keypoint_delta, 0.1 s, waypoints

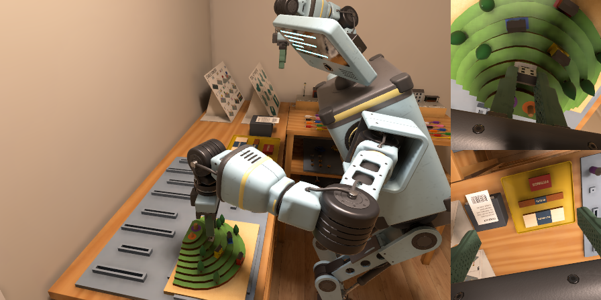R 230 240 1247, 0 100 0, -23 0 -97, 110. L -48 528 590, 0 100 0, -13 0 -99, 20. Base. Camera 635, -1 46 89, 100 2 0

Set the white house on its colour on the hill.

R500500500500500500500500500 L498504500501500504499500496 B500500500
